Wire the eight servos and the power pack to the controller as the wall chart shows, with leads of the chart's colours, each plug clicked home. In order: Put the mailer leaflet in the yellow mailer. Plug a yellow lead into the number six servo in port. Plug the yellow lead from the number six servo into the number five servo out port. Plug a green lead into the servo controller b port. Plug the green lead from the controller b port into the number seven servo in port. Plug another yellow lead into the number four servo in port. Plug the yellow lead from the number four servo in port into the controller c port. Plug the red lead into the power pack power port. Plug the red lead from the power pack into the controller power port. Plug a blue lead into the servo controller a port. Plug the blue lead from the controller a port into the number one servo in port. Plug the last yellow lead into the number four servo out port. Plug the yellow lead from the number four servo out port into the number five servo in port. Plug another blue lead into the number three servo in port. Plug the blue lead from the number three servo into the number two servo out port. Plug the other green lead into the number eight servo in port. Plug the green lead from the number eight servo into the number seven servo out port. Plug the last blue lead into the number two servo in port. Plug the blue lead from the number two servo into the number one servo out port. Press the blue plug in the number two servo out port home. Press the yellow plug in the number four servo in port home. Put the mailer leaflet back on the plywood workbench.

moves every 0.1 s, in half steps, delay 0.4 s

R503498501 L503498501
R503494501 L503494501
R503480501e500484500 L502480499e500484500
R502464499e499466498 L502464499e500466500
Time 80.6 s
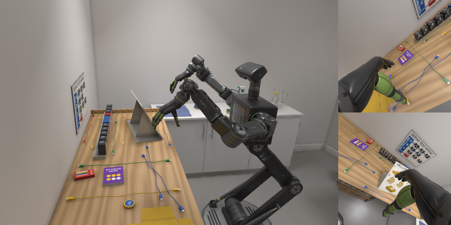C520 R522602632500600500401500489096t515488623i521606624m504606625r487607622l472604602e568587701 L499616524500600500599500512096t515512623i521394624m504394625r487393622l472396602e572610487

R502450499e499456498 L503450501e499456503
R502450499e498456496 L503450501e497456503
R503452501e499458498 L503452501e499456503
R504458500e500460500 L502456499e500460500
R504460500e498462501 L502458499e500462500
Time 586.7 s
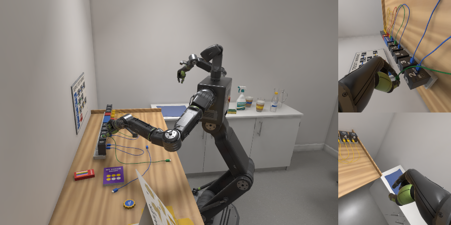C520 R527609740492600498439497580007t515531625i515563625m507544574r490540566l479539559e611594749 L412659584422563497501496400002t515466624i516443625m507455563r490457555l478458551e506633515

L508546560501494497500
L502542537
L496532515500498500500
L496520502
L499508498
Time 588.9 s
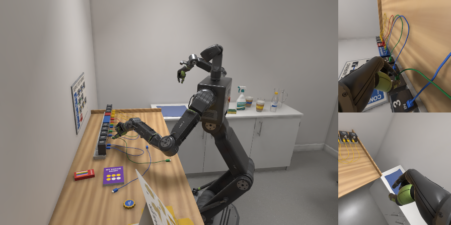C520 R527609740492600498439497580007t515531625i515563625m507544574r490540566l479539559e611594749 L416676608424565495505497400002t515466624i516443625m507455563r490457555l478458551e503650532

L492500497t504476490i502524489
L494498496
L497498497
hold
hold
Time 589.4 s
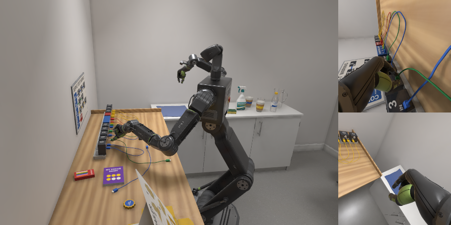C520 R527609740492600498439497579007t515531625i515563625m507544574r490540566l479539559e611594749 L413679608424565495505497400001t515465624i518442626m507455563r490457555l478458551e502650534

hold
hold
hold
Lt505476490
hold
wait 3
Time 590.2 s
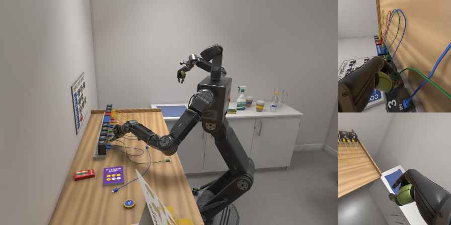C520 R527609740492600498439497580007t515531625i515563625m507544574r490540566l479539559e611594749 L412679607424565495505497400001t515465624i517442626m507455563r490457555l478458551e502650534

hold
hold
L499500498
L497500499
L495498498
L492498497
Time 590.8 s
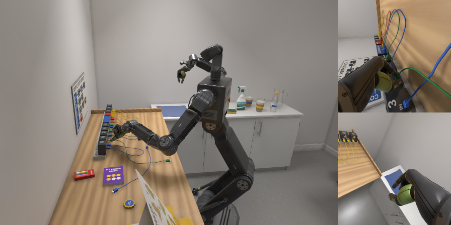C520 R527609740492600498439497580007t515531625i515563625m507544574r490540566l479539559e611594749 L412679607424565495505497400001t516465624i517442626m507455563r490457555l478458551e502650534

L492498497
L491500495
L490500493
L488500492
L485500492
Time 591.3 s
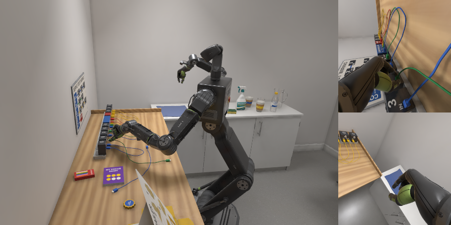C520 R528609740492600498439497580007t515531625i515563625m507544574r490540566l479539559e611594749 L411680607424565495505497400001t516465624i517442626m507455563r490457555l478458551e501650534

L484502490
hold
hold
hold
L489500490
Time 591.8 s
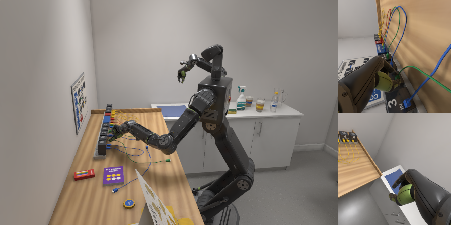C520 R528609740492600498439497580007t515531625i515563625m507544574r490540566l479539559e611594749 L409680607425566495504498400001t518464624i517442626m507455563r490457555l478458551e500649535

L488498488500502500500
hold
L486500489
L486502489499498503500t501477491
L486500489
hold
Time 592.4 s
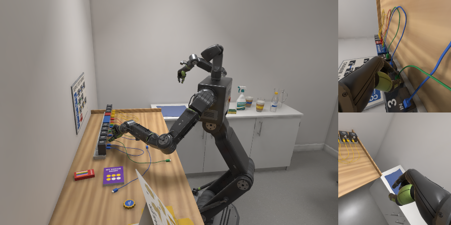C520 R528609740492600498439497580007t515531625i515563625m507544574r490540566l479539559e611594749 L409679607425566497502498400001t518464624i517442626m507455563r490457555l478458551e499648534

hold
L483500488
L479498488
L475498489
L478502490
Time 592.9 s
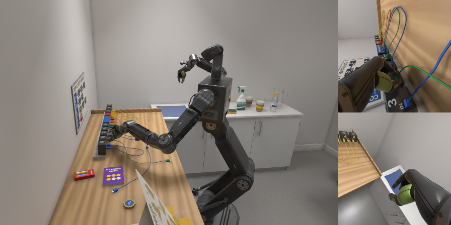C520 R528609740492600498439497580007t515531625i515563625m507544574r490540566l479539559e611594749 L409679607425566497502498400001t518464624i517442626m507455563r490457555l478458551e499648534

L480500490t499479491
L482500491
L492502493498496501500
L503500497
L506500499
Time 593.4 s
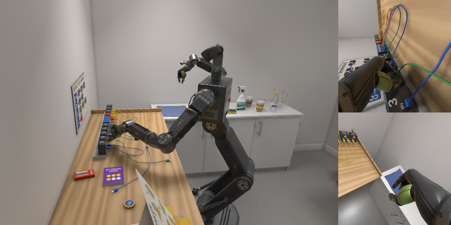C520 R528609740492600498439497580007t515531625i515563625m507544574r490540566l479539559e611594749 L408679607425566497502498400001t519464624i517441626m507455563r490457555l478458551e498648535

L507500501501498502500t501477490i504526488
L507500501
hold
L502498499
L497498497
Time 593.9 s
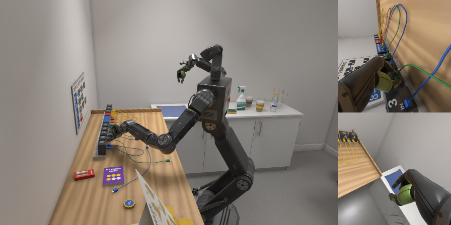C520 R527610740492600498439497579007t515531625i515563625m507544574r490540566l479539559e611594749 L408679607425566495504497400001t517464624i517441626m507455563r490457555l478458551e499649535

hold
hold
hold
hold
hold
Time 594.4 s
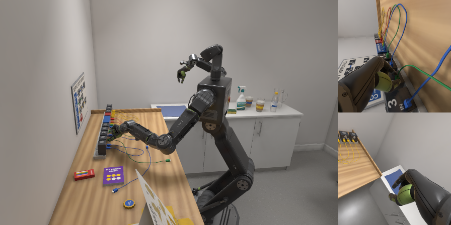C520 R528609740492600498439497580007t515531625i515563625m507544574r490540566l479539559e611594749 L409680607424565495505498400001t517464624i516442626m507455563r490457555l478458551e499649535

Lt501488496i502513495
Lt499500500i500501500
Lt500502500i500498500
Lt500503500i500497500
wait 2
L502494499i500499500m500500501r500501501l500500501
L506490499t499500500m500502504r500502504l500501504
L509478500t499501501m500503505l501503504
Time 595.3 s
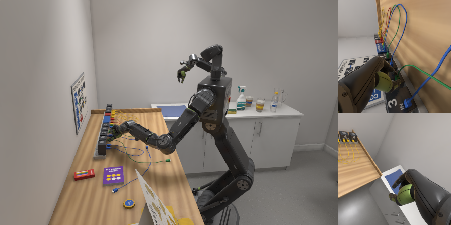C520 R528609740492600498439497580007t515531625i515563625m507544574r490540566l479539559e611594749 L408680607424565495505498400005t517467624i516439626m507455563r490457555l478458551e499649535

L515464500m499500505r500502507l500501504
L525454502m499500504r500501505
L538452502504498500500t499500500r500500504l500500502e514504487
L554464503513496500500t499504500i499496500m500500502r500500502e531516481
L569484506521494503500m500500502r500500502l501500502e552524474
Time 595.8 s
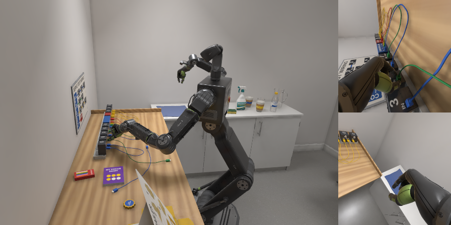C520 R527609740492600498439497579007t515531625i515563625m507544574r490540566l479539559e611594749 L409678608424565495505498400006t516468624i516437626m507457566r490459559l478460554e499649535

L576504502529494504500m500500502r500500502e569530468
L578516497533498505500m500500502l500500502e582532467
L573520491534502502500m500500502e583522461
L567514487536504501500m500500502e574500455
L561506480536506497500e554474444
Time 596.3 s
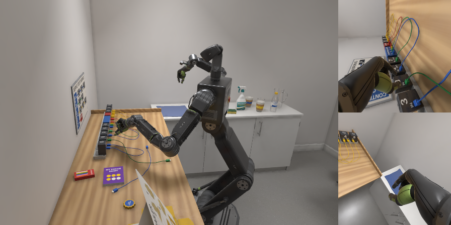C520 R528609740492600498439497579007t515531625i515563625m507544574r490540566l479539559e611594749 L423669609423564500508509401012t515472625i515434626m506457571r490460565l478460557e510652528

L557502476533510491500l501500501e531448435
L554500475531514486500
L550498475528514480500
L547496474524514476500
L544494471520516473500
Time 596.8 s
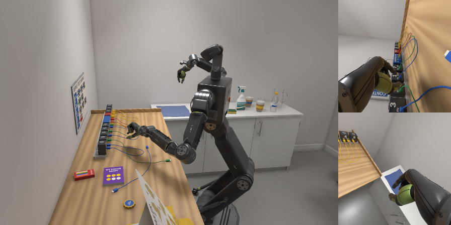C520 R528610740492600498439497579007t515531625i515563625m507544574r490540566l479539559e611594749 L441672607424561523505540409013t515473625i515433626m506457574r490460566l478460559e527649514

L540494468515516471500
L539496469512514468500
L540496473508514465500
L540496473506516464500
L538496472504516465500
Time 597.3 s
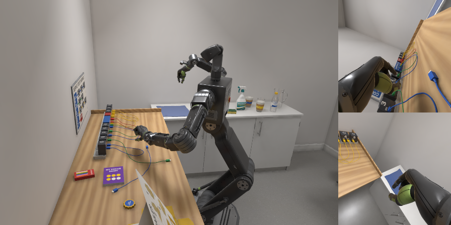C520 R528609740492600498439497580007t515531625i515563625m507544574r490540566l479539559e611594749 L454672601442567546504559419013t515473625i515433626m506457574r490460566l479460560e517617501

L537498470501514464500
L536498468498514463500
L535500466495514465500
L536500463493514466500
L538500463490512465500
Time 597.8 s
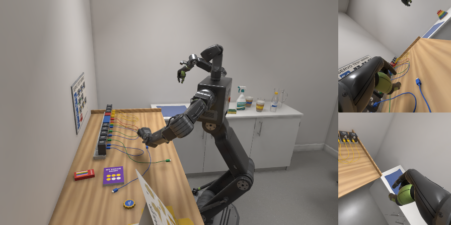C520 R528609740492600498439497579007t515531625i515563625m507544574r490540566l479539559e611594749 L466671593472577556512561422013t515473625i515433626m506457574r490460566l479460560e516603499

L539500460488512464500
L538500458486512465500
L537500456485512467500
L540502457483510468500
L540502457481508469500
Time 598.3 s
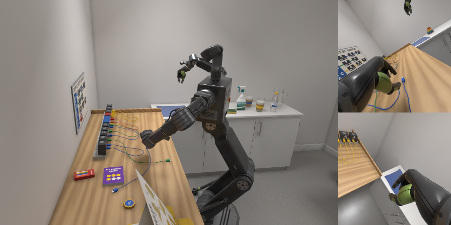C520 R528609740492600498439497580007t515531625i515563625m507544574r490540566l479539559e611594749 L475672585501584554520553417013t515473625i515433626m506457574r490460566l479460560e517597499

L541500455479508470500
L542504456478510471500
L539512460478508473500
L533522467482506475500
L527532477485504483500
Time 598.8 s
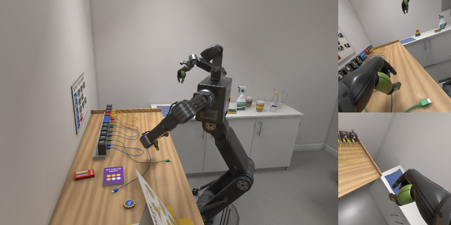C520 R528609740492600498439497580007t515531625i515563625m507544574r490540566l479539559e611594749 L487673573532586540525533409013t515473625i515433626m506457574r490460566l479460560e517589499

L520536486490502489500
L511532495495502494500
L504520500
L500508500
L500500500
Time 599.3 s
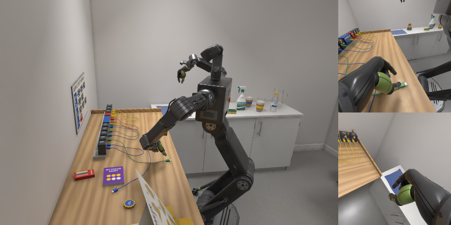C520 R528609740492600498439497580007t515531625i515563625m507544574r490540566l479539559e611594749 L497677562553582522525510404013t515473625i515433626m506457574r490460566l479460560e515587501

hold
hold
hold
hold
hold
hold
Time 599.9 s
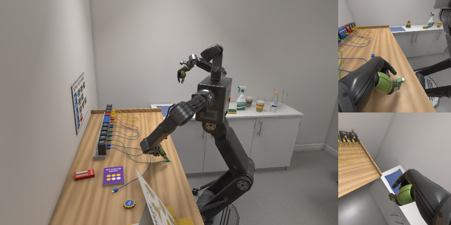C520 R528609740492600498439497580007t515531625i515563625m507544574r490540566l479539559e611594749 L498682562556581520524507403013t515473625i515433626m506457574r490460566l479460560e515592500

hold
L501500502
hold
hold
L500498500
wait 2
L501502502
L503504503
L506510504
L507516506
L506520504500498500500
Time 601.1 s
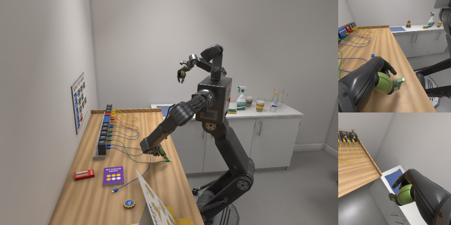C520 R528609740492600498439497580007t515531625i515563625m507544574r490540566l479539559e611594749 L498682562556581520524507403013t515473625i515433626m506457574r490460566l479460560e515592500

L505520502
L503518503
L501514502
L500510500
L500506500
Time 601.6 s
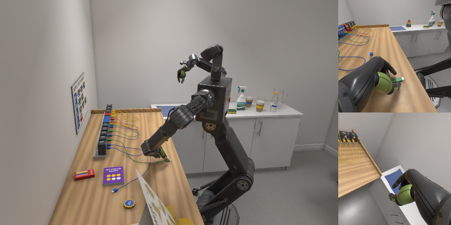C520 R528609740492600498439497580007t515531625i515563625m507544574r490540566l479539559e611594749 L500687563556581521525507403013t515473625i515433626m506457574r490460566l479460560e516597499

hold
hold
Lt497501500
Lt498495500i501507500
hold
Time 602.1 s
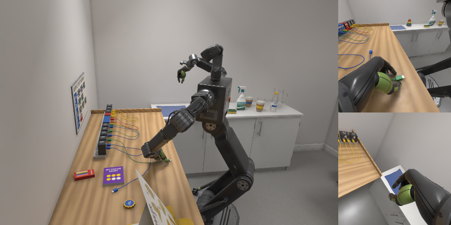C520 R528609740492600498439497580007t515531625i515563625m507544574r490540566l479539559e611594749 L499689563556581520525507403013t517473625i515433626m506457574r490460566l479460560e516600499

Lt498494500i500507500
Lt498494500i501507500
Lt498494500i501507500
hold
Lt498489496i501511496m500500499r500500499l500500499
Lt499479492i503519491m500500497r500500497l500500497
Lt501472488i505526487
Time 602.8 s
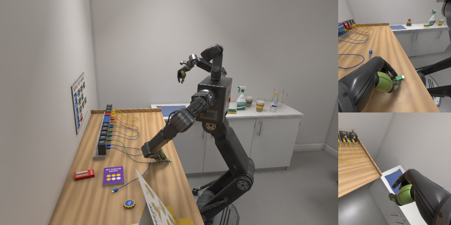C520 R528609740492600498439497580007t515531625i515563625m507544574r490540566l479539559e611594749 L500689563556581520525507403005t518469625i516441626m506457574r490460566l479460560e516599499

Li505525488m500500497r500500497
Lt500473489i505526488m500500497r500500497l501499498
Lm500500497l501499498
Lm500500497r500500497l501499498
Lm500500497r500500497l500500498
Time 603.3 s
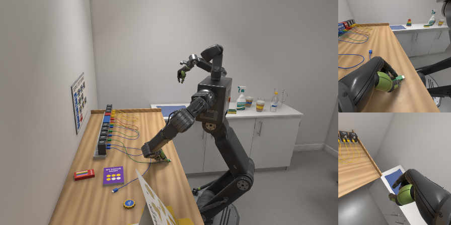C520 R528609740492600498439497580007t515531625i515563625m507544574r490540566l479539559e611594749 L500690563556581520525507403001t518466625i516444626m506457571r490460563l479460557e516600499

hold
L500494500m500500497r500499497l500500498
L500484500
L496468502t500477491i504523490m500500497l500499498
L489448505500498500500t500484495i503516494m500499498r499499498
L480442514503492501500t500487496i502513495
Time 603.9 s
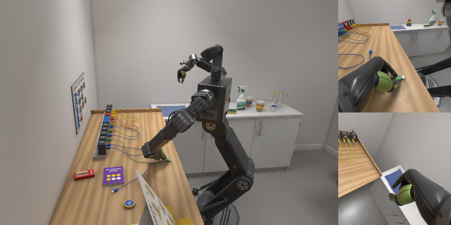C520 R528609740492600498439497580007t515531625i515563625m507544574r490540566l479539559e611594749 L500690563556581520525507403001t518466625i516444626m506457567r490460559l479459554e516600499

L468446526507484501500m500499499r500499499
L457460535509478500500r500498500
L450476545512472501500
L445486552512468501500
L443492553512466501500t501485495i502515494
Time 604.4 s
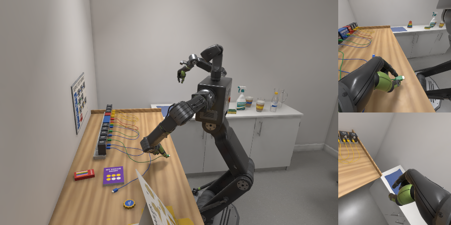C520 R528609740492600498439497580007t515531625i515563625m507544574r490540566l479539559e611594749 L496679565554581524529509405002t516467625i517443626m506456563r490458556l478458551e515589500

L441494549512466503500t502485495
L443496548512466503500t502483494i503517493
L444498546512464501500t502480493i503520492
L446498545513464500500t502478492i504522491
L447498542512466501500t503475490i505524489
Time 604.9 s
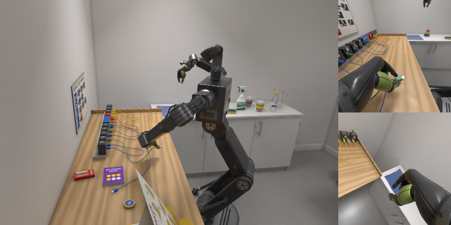C520 R528609740492600498439497579007t515531625i515563625m507544574r490540566l479539559e611594749 L482674578544578545553518417002t516466625i516443626m506455563r490457556l478458551e516596499

L446500540512466501500t503473489i505526488
L447496538509466500500
L449492532509464500500
L451488527507464501500
L453486522506464499500
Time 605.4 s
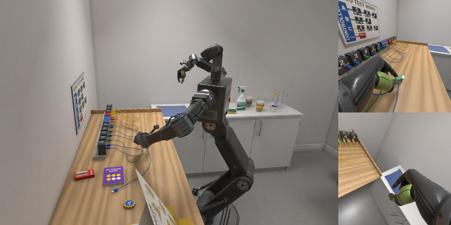C520 R528609740492600498439497580007t515531625i515563625m507544574r490540566l479539559e611594749 L466673591526572565576527440002t517466625i516443626m506455563r490457556l478458551e516610500

L454478519506464499500
L458474513504464500500t502477491i504523490
L463472506504466500500t502480493i503521492
L469474504504470498500t501487496i502514495r500500499
L475478503502476499500
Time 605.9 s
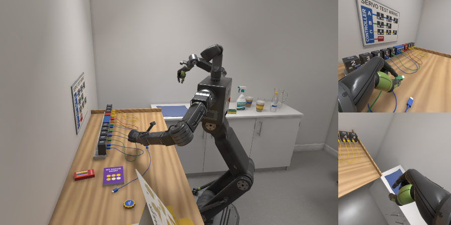C520 R528609740492600498439497580007t515531625i515563625m507544574r490540566l479539559e611594749 L451670599503566575591529470002t517466625i516443626m506455563r490457556l478458551e517620502

L483484501502484499500t502487496i496515494
L491490500502490499500t503487496i500514495
hold
hold
hold
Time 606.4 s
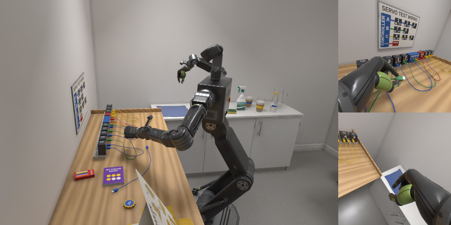C520 R528609740492600498439497580007t515531625i515563625m507544574r490540566l479539559e611594749 L442664601484564575596529496002t517467625i516443626m506455563r490457556l478458551e517626504

B501498501
B503492506
B505483512
B508473519
B512464525
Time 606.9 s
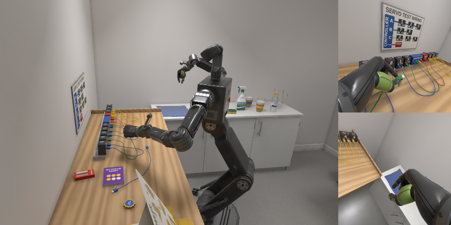C520 R528609740492600498439497580007t515531625i515563625m507544574r490540566l479539559e611594749 L441663601482563575596529499002t519466625i516443626m506455562r490457556l478458551e517626504

L502498508498500501500 B515456530
B517450534
B519445538
B520442542
Lt499487496i502514495 B521439544
